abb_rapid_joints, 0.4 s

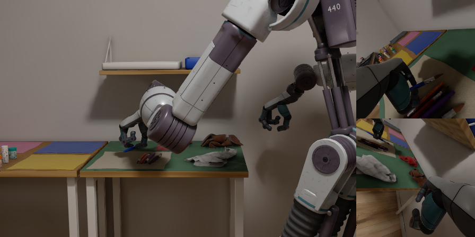R joints -25 59 3 137 20 -55 45, 383 -351 850, 1 0 -100, 100 4 1, 11, tips 24 35 133, 26 81 136, 9 54 93. L joints 41 20 -41 94 0 -85 64, 723 109 800, 1 -1 -100, -91 -42 0, 0, tips 24 -42 133, 27 -71 135, 9 -55 79. Torso joints 540. Base. Camera -784 1398 1202, 69 -71 -14, -72 -70 -1
T_ROB_R: MoveAbsJ [-25.0,59.3,3.4,137.2,20.1,-55.3,44.7], vmax, fine, tool0;
T_ROB_R: g_MoveTo 11.4;
T_ROB_R: Set_thumb [23.9,35.5,133.0];
T_ROB_R: Set_index [26.3,80.6,135.6];
T_ROB_R: Set_middle [8.7,53.9,93.1];
T_ROB_L: MoveAbsJ [41.0,20.3,-41.4,94.1,-0.1,-85.0,64.1], vmax, fine, tool0;
T_ROB_L: g_MoveTo 0.0;
T_ROB_L: Set_thumb [24.0,-42.5,132.8];
T_ROB_L: Set_index [27.2,-70.6,134.7];
T_ROB_L: Set_middle [8.6,-55.0,78.9];
Set_torso [539.9];
Set_base [0.0,0.0,0.0];

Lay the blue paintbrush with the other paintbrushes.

T_ROB_R: MoveAbsJ [-24.9,59.3,3.4,137.2,20.0,-55.4,44.7], vmax, fine, tool0;
T_ROB_R: Set_thumb [24.0,34.9,132.9];
T_ROB_R: Set_index [26.3,80.7,135.5];
T_ROB_R: Set_middle [8.7,54.0,93.2];
T_ROB_L: MoveAbsJ [39.2,18.9,-41.2,95.1,-5.0,-91.1,72.1], vmax, fine, tool0;
T_ROB_L: g_MoveTo 0.4;
T_ROB_L: Set_thumb [24.8,-45.3,131.7];
T_ROB_L: Set_index [28.0,-68.0,133.6];
Set_base [0.0,-0.2,0.0];
